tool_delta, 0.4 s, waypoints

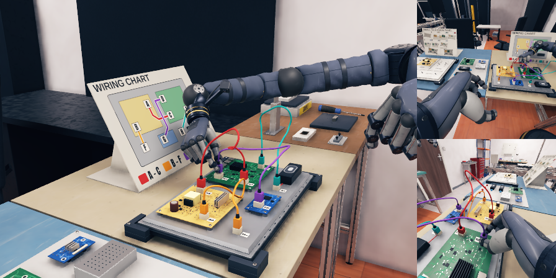R 20 352 873, 47 81 -34, -46 -10 -88, 0, tips 18 36 124, 16 56 125, 7 45 62, -10 43 56, -22 42 51. L 245 152 457, 4 81 58, 100 1 -9, 37, tips 15 -11 124, 15 -83 126, 7 -44 74, -10 -41 66, -22 -40 59. Camera 425, 0 31 95, 100 0 0

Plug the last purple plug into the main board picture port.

R491498511501500501501t496523491i504478490r500499500l501499501 L500498501500500500500t500501500i500500500m500500499r500500500l500500500
